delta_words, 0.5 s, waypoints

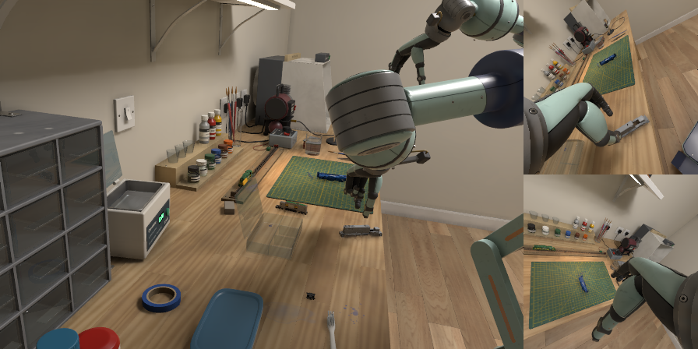R 403 102 1147, 0 100 0, -51 0 86, 96, tips 15 -12 123, 21 106 124, 4 106 125, -13 107 122. L 266 377 894, 0 100 0, 17 0 -99, 20, tips 15 -22 124, 15 -71 126, 6 -43 74, -10 -40 66. Camera 451, 2 33 94, 100 -7 0

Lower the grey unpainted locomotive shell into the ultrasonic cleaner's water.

R right 0 L right 7 down 47 away 2 cw 1 close 1t500500500i500500500m501500500r500501500
